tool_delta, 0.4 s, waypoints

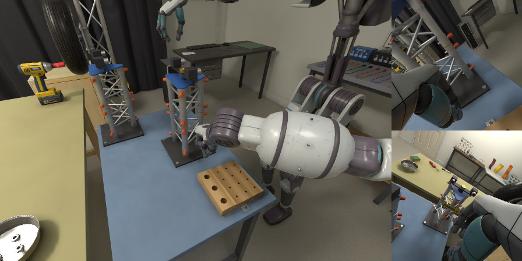R -107 149 932, 0 100 0, -93 0 -36, 28, tips 21 34 153, 34 83 154, 9 82 155. L 34 483 508, -8 99 8, 43 10 -90, 0, tips 21 -51 153, 25 -68 155, 8 -55 85. Base. Camera 1283, 0 60 80, 100 1 0

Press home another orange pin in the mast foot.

R500500500500500500499t500500500i500500500m500500500 L533492490489479546501t500498499i500503499m500500499 B500500500
